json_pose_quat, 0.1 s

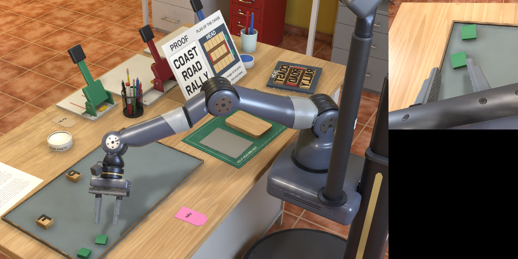R 442 627 62, -31 63 -71, 90 44 0, 43. Base. Camera -409 1456 1189, 45 -69 -57, -83 -55 0
{"arm": {"position": [0.442, 0.627, 0.062], "rotation": [0.324, -0.491, -0.784, -0.200], "gripper": 0.043}, "base": [0.000, 0.000, 0.000]}

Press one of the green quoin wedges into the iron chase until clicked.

{"arm": {"position": [0.442, 0.625, 0.063], "rotation": [0.324, -0.490, -0.784, -0.201]}, "base": [0.001, 0.025, 0.000]}
